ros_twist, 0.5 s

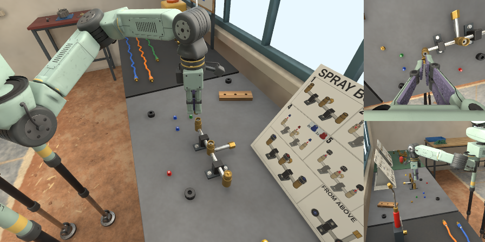R 696 -1 926, -1 0 -100, -26 -97 0, 4. Base. Camera 575 -465 1313, 12 73 -68, 97 -23 -8

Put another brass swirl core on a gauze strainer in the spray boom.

twist: {linear: {x: 0.007, y: -0.008, z: -0.018}, angular: {x: 0.00, y: 0.00, z: 0.00}}
gripper: {position: 0.000}
cmd_vel: {linear: {x: 0.000, y: 0.000}, angular: {z: 0.000}}
